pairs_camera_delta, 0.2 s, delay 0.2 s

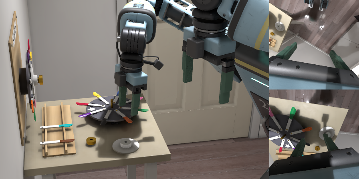R -19 51 1345, -8 91 40, 52 38 -76, 61. L 150 -6 952, 0 90 44, 53 37 -76, 110. Base. Camera 735, 0 -90 -44

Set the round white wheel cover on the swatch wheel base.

R: position x=-6 y=+54 z=-54 rotation rx=+2.0 ry=+2.8 rz=-3.6 | L: position x=+0 y=-1 z=+0 rotation rx=+0.0 ry=+0.0 rz=+0.1 | base forward=+0 left=+0 turn_left=+0.0
